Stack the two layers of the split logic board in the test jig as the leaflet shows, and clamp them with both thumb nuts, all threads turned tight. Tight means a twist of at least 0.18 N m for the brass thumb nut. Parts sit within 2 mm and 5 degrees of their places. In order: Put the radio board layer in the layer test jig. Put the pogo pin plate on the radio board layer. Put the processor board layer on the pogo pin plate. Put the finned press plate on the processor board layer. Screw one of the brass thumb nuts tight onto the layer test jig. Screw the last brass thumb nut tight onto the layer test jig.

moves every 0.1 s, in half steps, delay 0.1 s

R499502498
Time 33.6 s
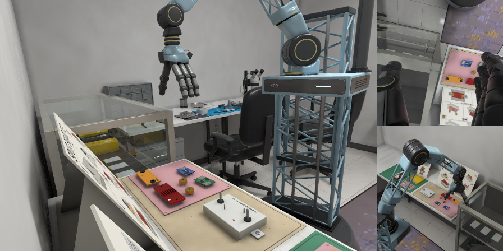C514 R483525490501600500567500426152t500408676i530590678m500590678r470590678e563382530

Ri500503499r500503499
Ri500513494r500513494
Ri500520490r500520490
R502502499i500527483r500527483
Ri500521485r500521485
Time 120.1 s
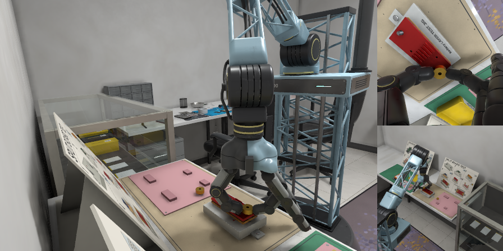C514 R526583368500600500595500470019t500477657i530604672m500519659r470609670e545433450

R498500501500598500500i500497501
R499500502502598499500
R499502502500598500500i500497502r500495503
R499502502500598500500i500495502r500493504
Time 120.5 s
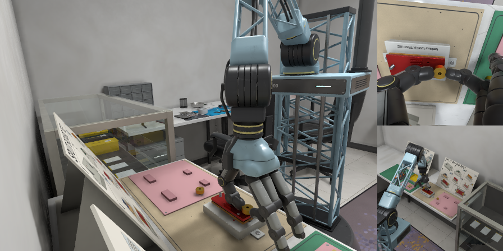C514 R526583368500600500549500413019t500477657i530601674m500519659r470607670e554430444

R501500502499600498500
R501502502499602498500i500498501
R501500502500602500500i500498501r500497501
R501500502500602500500
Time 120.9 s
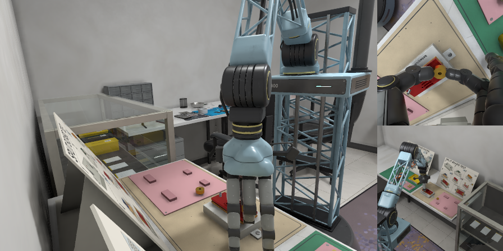C514 R525583368500600500474500403019t500477657i530597676m500519659r470601674e563429439

R502502501500602500500r500497501
R502500501500602500500r500496501
R502500501500598500500
R502502499500582500500
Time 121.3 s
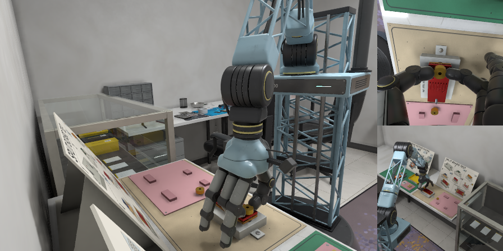C514 R526583369500600500413500450019t500477657i530595676m500519660r470596675e572429433

R502500499500560500500t500503498m500493497
R502500499500532500500t500501499m500498499r500501500
R500500500500504500500t500499500m500501500
R500500500498474501500
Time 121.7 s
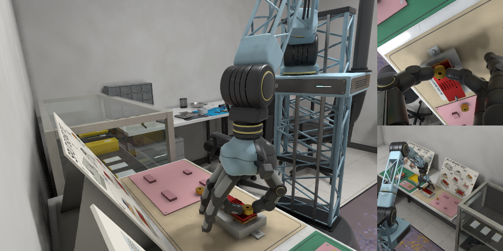C514 R526583369500600501400500495020t500477657i530595676m500520660r470595676e578430429

R500498500498446501500t500499500
R498498501500422500500t500499500m500500499
R500498500502404501500t500496500m500503500
R500500500501398502500t500494500i500511494m500505499r500511494
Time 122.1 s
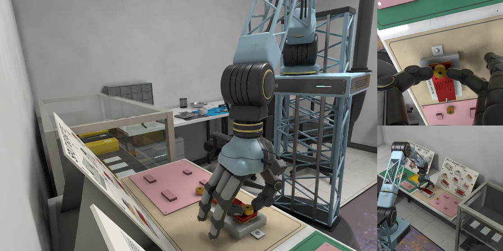C514 R526582369500600500409500459024t500475658i530595676m500522660r470595676e573428432

R500502500500396500500t500495500i500517491m500505500r500517491
R498502501502396499500t500498500i500519489m500503500r500517490
R498502499500398500500i500516489r500516489
R499502498500398500500i500510492r500513490
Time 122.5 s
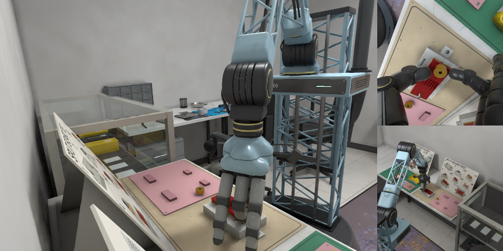C514 R526582369500600500465500406033t500471657i530611668m500527660r470611668e564428438

R500502500500398500500i500509493
R499504498500400500500i500506495r500505496
R499504498500402500500
R500502500500404500500r500501499
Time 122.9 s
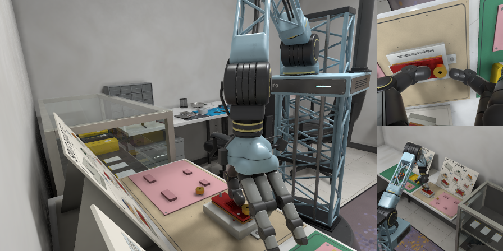C514 R526582368500600500542500409033t500471657i530623658m500527660r470624658e554430444

R500502500501404502500
R502502499501402502500
R504504499500402500500r500503497
R500502500500406500500
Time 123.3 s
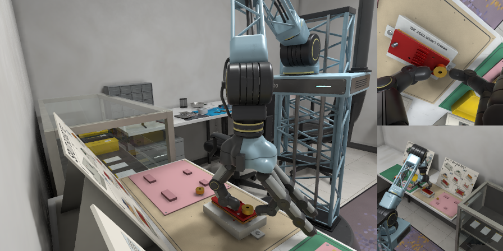C514 R526582368499600500593501462033t500471657i530625657m500527660r470622659e546432450

R500502500500408500500r500503497
R502504499500406500500t500504500m500497500
R502506499500406500500t500505500m500495500
R502506499500414500500
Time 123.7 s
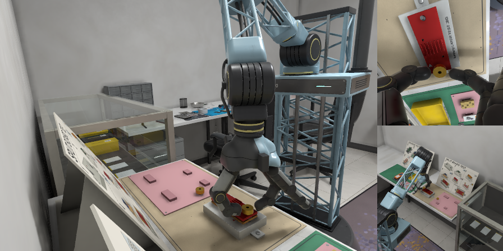C514 R526582368500600500594500533032t500471657i530624657m500526660r470622660e538437455

R502506499500430500500t500503500m500495500r500503497
R500506500500452500500t500503500m500495500
R500504500500478500500m500499500
Rt500499500
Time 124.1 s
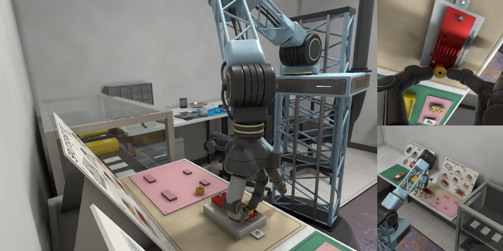C514 R526582368500600500564500577022t500476658i530624657m500521660r470621660e533441458

Rt500500499i500499501m500496498r500503498
Rt500503498i500495504m500492496r500499501
R500502500500512500500t500507497i500493506m500487494r500496503
R500502500500534500500t500511495i500492506m500481490r500493506
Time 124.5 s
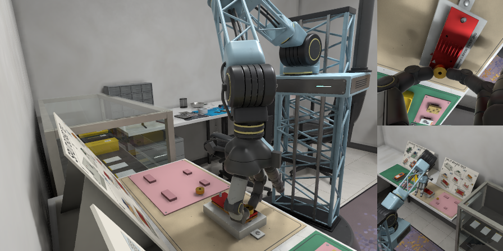C514 R526582368500600500562500579021t500476657i530623659m500520659r470622660e533441459

R499502498500558500500t500512494i500492506m500480489r500492506
R498502499500576500500t500513494i500492506m500479489r500492506
R498500499500586500500i500492505r500493505
R498500501500592500500i500492505r500493505
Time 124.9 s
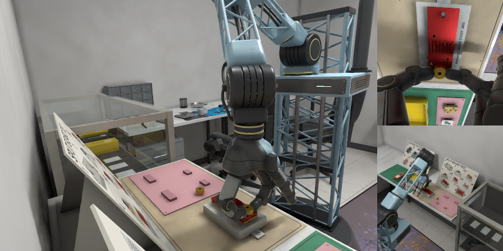C514 R526583368500600500588500548018t500478657i530613666m500519659r470613667e537438456

R498500501500594500500i500492505e528484482
R498500501500594500500i500492505r500497502
R498500501500594500500i500493504r500500499
R499502502500594500500
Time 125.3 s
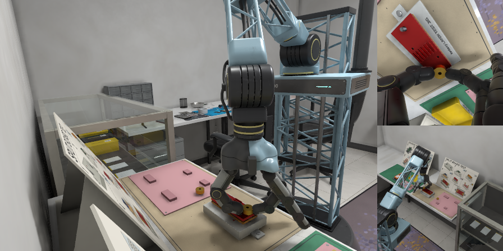C514 R526583368500600500598500479018t500478657i530603673m500519659r470607671e543434451

R499500502499596498500m500478488r500498501
R499500502499598498500i500498500r500493504
R501502502500598500500
R501500502500598500500i500498501
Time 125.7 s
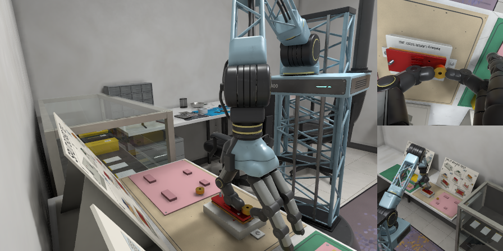C514 R525583368500600500558500418018t500478657i530598675m500519659r470604672e551431446

R501500502500600500500i500497501r500497501
R501500502500604500500
R502500501500604500500r500498501
R502500501500600500500r500497501
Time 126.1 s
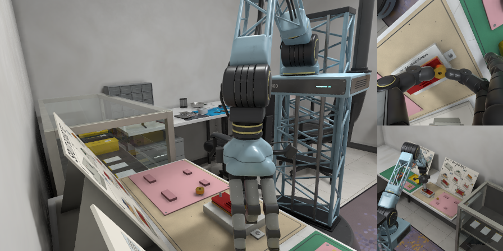C514 R525583368500600500484500401018t500478657i530594676m500519659r470598675e561429440

R502500501500594500500
R502500501500586500500
R502500501500578500500
R502500501500568500500
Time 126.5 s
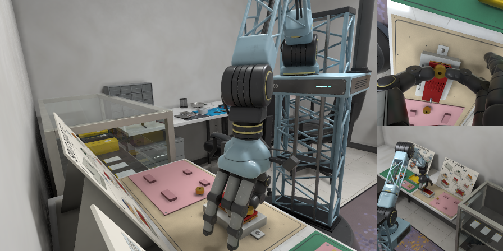C514 R525583369500600500423500436018t500478657i530594676m500519660r470595676e569429435

R502500499500558500500
R502500499500550500500
R502500499500542500500
R502500499500528500500
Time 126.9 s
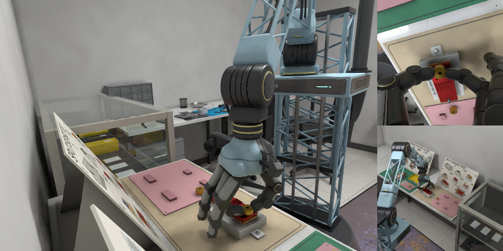C514 R526583369500600500403500477018t500478657i530594676m500519660r470595676e575429431

R502500499500512500500
hold
hold
Rt500506497m500488495
Rt500499500m500499500
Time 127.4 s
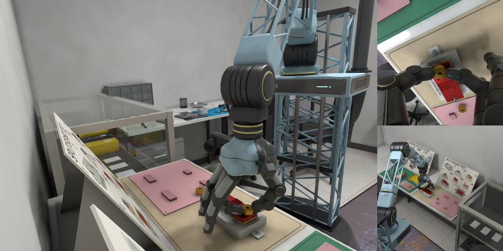C514 R526583369500600500401500489018t500478657i530594676m500519660r470595676e576429430

Rm500499500
Rm500500499
Rt500499500m500500499
Rm500500499
Rt500495500i500502499m500504499r500502499
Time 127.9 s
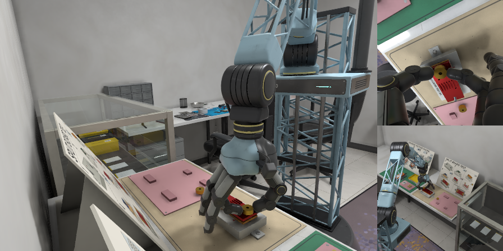C514 R526582368500600500401500490023t500476658i530594676m500522661r470595676e577429430

Rt500492500i500515493m500507499r500515492
Rt500494500i500517491m500507499r500520489
R500502500t500497500i500519488m500503500r500520488
Ri500515489r500515489
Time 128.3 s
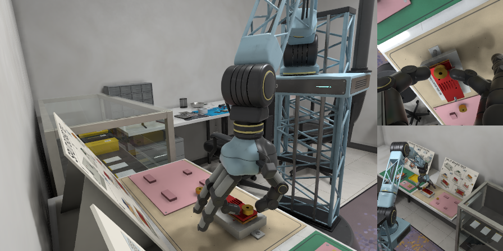C514 R526582369500600500401500490035t500470657i530608669m500529659r470611668e577429430

Ri500513490m500499501r500509492
R500498500t500501501r500505496
R500490500m500499500r500505496
R499478502i500502498
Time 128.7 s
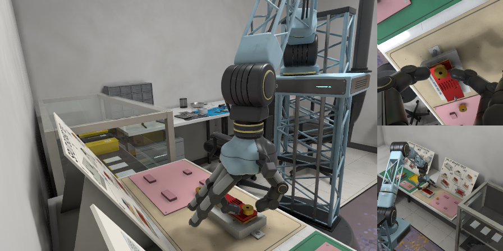C514 R526582369500600500401500490035t500470658i530623658m500528660r470620661e577429431

R497466505
R488464518500498500500
R473474539500492500500
R459490559500478500500
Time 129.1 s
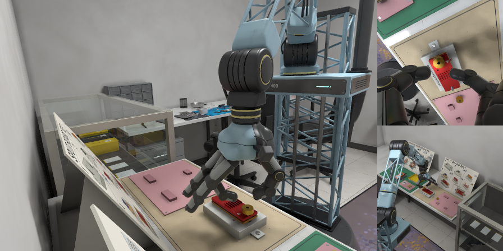C514 R524575371499600500401499488034t500471658i530624657m500528660r470624657e577424434

R446498575500464500500
R441502585502454499500
R439502588502450499500
R441506585500452500500
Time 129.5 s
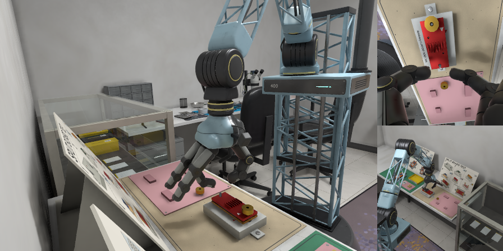C514 R512574388500600500408500460034t500471658i530624657m500528660r470624657e567419443

R445514580500456500500
R455526562502464499500
R472538539502478499500
R485540521500492500500
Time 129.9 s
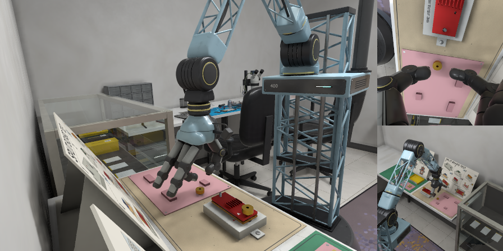C514 R502578404500600500425500434034t500471658i530624657m500528660r470624657e555418454

R496532507500498500500
R499518502
hold
hold
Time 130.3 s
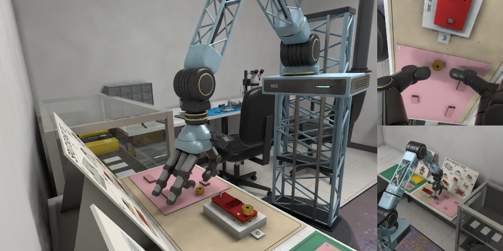C514 R500583405500600500426500432034t500471658i530624657m500528660r470624657e551421455

hold
R501506502
R502510506
R502516508
R502524508500502500500
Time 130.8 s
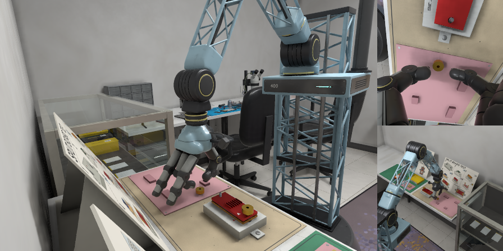C514 R501584406500600500426500432034t500471658i530624657m500528660r470624657e551422454

R502528506
R501528502
R500520500
R500514500
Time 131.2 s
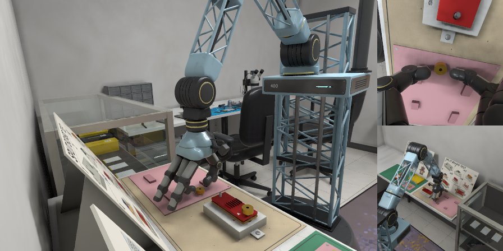C514 R501589407500600500426500433034t500471658i530624657m500528660r470624657e549425453

R500510500
R500508500
hold
hold
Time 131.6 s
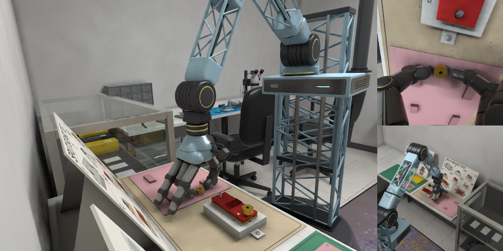C514 R501591407500600500426500433034t500471658i530624657m500528660r470624657e548426453

Rt500503500m500497500
Rt500505500m500495500
Rm500495500
Rt500504500m500495500
Rm500495500
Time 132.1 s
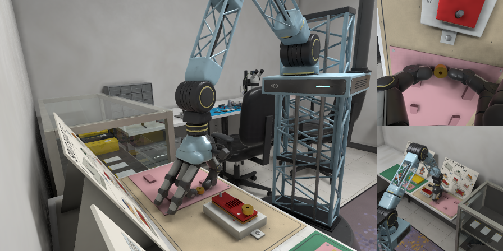C514 R501591407500600500426500433026t500474658i530624657m500524660r470624657e548426453

Rt500503499m500495500
Rt500499499m500499500
Rt500501498i500499502m500497498r500499501
Rt500503498i500495504m500493496r500495504
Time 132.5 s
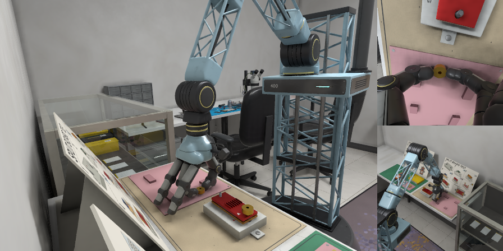C514 R501591407500600500426500433021t500476658i530624657m500520661r470624657e548426453

Rt500505497i500493506m500491495r500492506
R500500500t500505498i500492506m500492496r500493506
R500496500t500506498i500492506m500492497r500492506
R500486500i500492506r500492506
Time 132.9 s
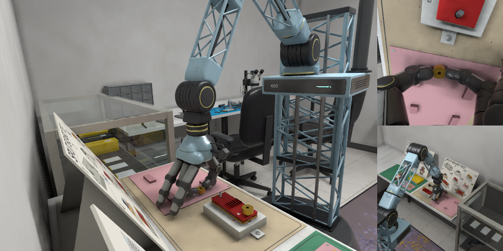C514 R501591407500600500426500433019t500476657i530618662m500519659r470618663e548426453

R500478500i500492505m500491497r500492506
R502472499i500492505r500492505
R502468499i500492505
R499474498i500492505r500497502
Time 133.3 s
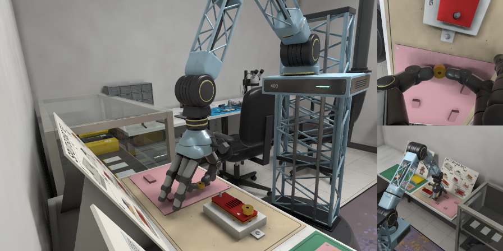C514 R501586407500600500426500433019t500477657i530608669m500519660r470609670e550423454

R500490500500500500500i500492504r500496502
Ri500492504
Ri500494503r500498501
Rr500497501
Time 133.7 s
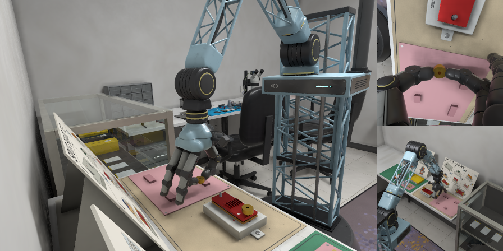C514 R501583407500600500426500433019t500477657i530598674m500519660r470602673e551420455

R499498498
R499492498
R503480495500496500500m500491495r500496502
R507468490500488500500
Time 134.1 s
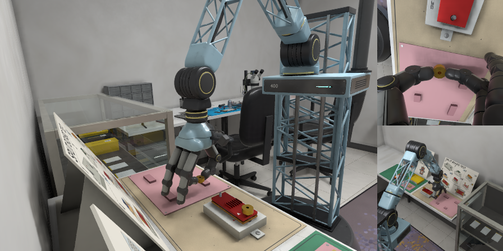C514 R501582407500600500426500433019t500477657i530595676m500519660r470599674e551420456

R518466474500470500500
R529474455500446500500
R537484440502432499500
R540496437502428499500
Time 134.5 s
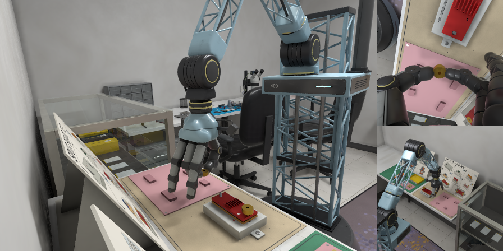C514 R505575401500600499443499418019t500477657i530595676m500519659r470596676e553416457

R536508442500440500500
R529518455500462500500
R519522472500482500500
R508520485
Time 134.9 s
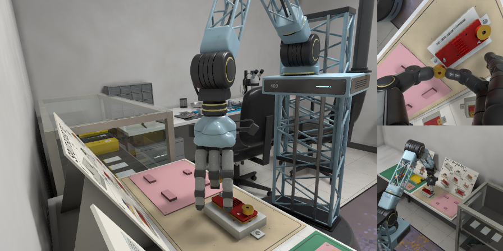C514 R512575389500600501484501401019t500477657i530595676m500519659r470596676e553419454

R501514498
hold
hold
hold
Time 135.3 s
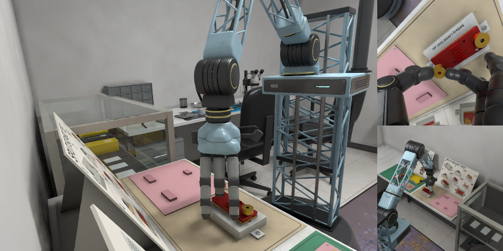C514 R513578388500600500486500401019t500477657i530595676m500519659r470596676e553421452

R499508498
R498512499
R498512499
R500510500
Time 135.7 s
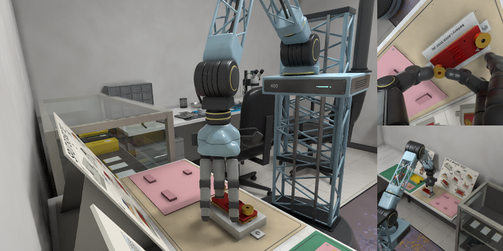C514 R513580387500600500486500401019t500477657i530595676m500519659r470596676e553422452

R500510500
R500510500
R500510500
R500508500
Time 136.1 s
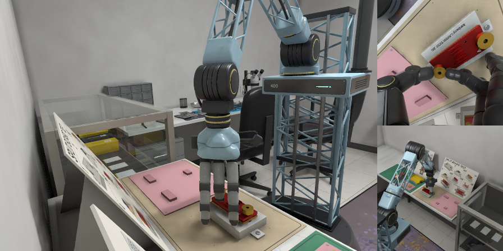C514 R513581387500600500486500401019t500477657i530595676m500519659r470596676e552423451

hold
hold
R502504501500524500500
R502504501500552500500
R502504501500574500500
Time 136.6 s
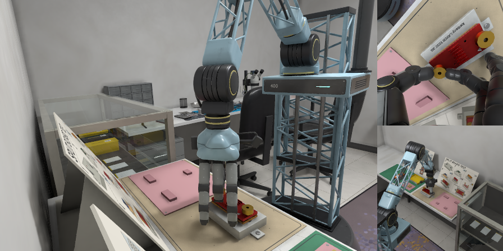C514 R513582387500600500479500402019t500477657i530595676m500519659r470596676e553424451

R502504501500592500500
R504504501500600500500
R504504501500600500500
R504504501500600500500
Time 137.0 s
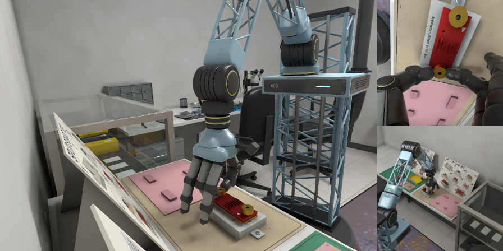C514 R513582388500600500424500435019t500477657i530595676m500519659r470596676e560423445

R504504501500600500500
R504504499500600500500
R506504498500600500500
R506504498500600500500
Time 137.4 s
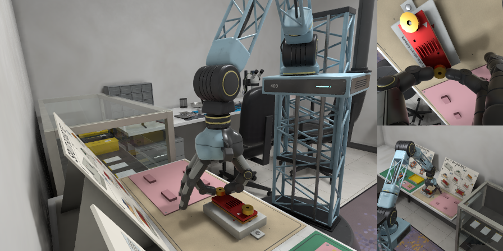C514 R513582388500600500400500505019t500477657i530595676m500519659r470596676e569424438

R503504497500600500500
R503504497500598500500
R503504497500598500500
R503504495500598500500
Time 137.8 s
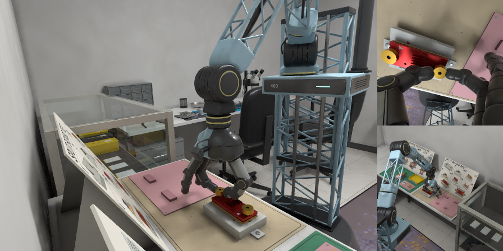C514 R514582388500600500431500572019t500477657i530595676m500519659r470596676e578426432

R503504495500594500500
R501504496500582500500
R501504496500564500500t500503499m500492497r500499500
R501504496500538500500t500501500m500497499
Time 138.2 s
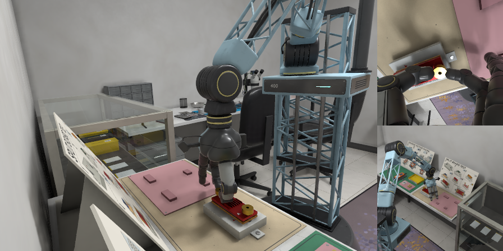C514 R514582388500600500493500600019t500477657i530595676m500519659r470596676e586430426

Rt500499500m500499500r500501500
R501504498501482502500m500501500r500501500
R501504498501454502500t500499500
R500502500502428499500t500499500
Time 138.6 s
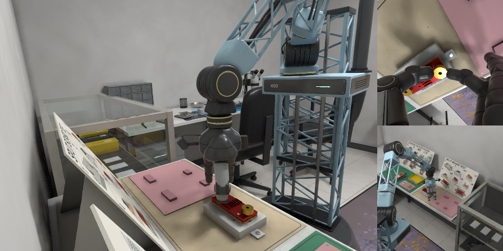C514 R514582388500600500504500600022t500476657i530595676m500521659r470596676e588431425

R498502501502412499500t500497500m500501500
R498502501500406500500t500495500m500503499e467482524
R500500500500402500500m500503499
R501502502500400500500m500503499
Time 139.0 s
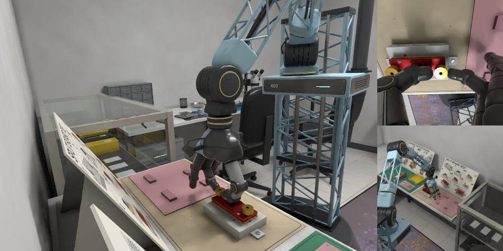C514 R514582388500600500445500584027t500474657i530595676m500524659r470596676e581428429

R499502502500402500500t500499500i500512494m500502500r500512493
R499500502500402500500i500517491m500501501r500516491
R500502500500402500500i500517490r500516490
R500504500500402500500t500500501i500515490m500500501r500516489
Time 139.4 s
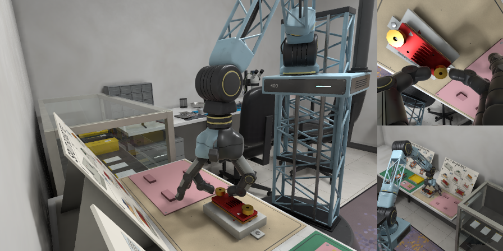C514 R514582388500600500403500522032t500471657i530605672m500526659r470605671e572424436

R498502501500402500500i500513490r500513490
R498500501500402500500i500509492r500509492
R498502501500402500500t500501500i500505495r500504496
R498502499500402500500t500505500m500496500
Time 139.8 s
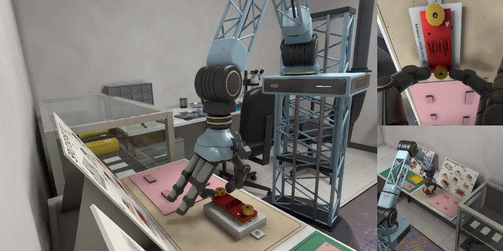C514 R513582388500600500414500449032t500471658i530621661m500527660r470621660e563423443

R499502498500404500500m500495500
R500504500500418500500t500504500
R500504500500436500500t500503500m500495500
R500504500500462500500m500501500
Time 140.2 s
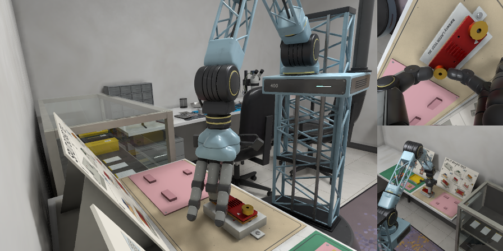C514 R513582388500600500468500405024t500475658i530619662m500523660r470620661e554423449

R500502500500486500500t500499499m500499499
Rt500501499i500503497m500495498r500503498
Rt500503498i500499501m500491496r500498501
Rt500504498i500495504m500490496r500494505
